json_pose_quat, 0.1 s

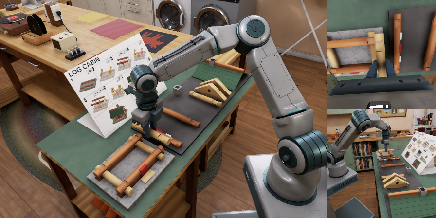R 516 -168 100, 0 0 -100, -64 -77 0, 23. Camera 457 456 721, 1 -77 -64, -100 4 -6
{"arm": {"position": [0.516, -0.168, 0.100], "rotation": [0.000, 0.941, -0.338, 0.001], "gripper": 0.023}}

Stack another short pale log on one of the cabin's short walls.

{"arm": {"position": [0.554, -0.126, 0.106], "rotation": [-0.001, 0.941, -0.337, 0.002], "gripper": 0.000}}
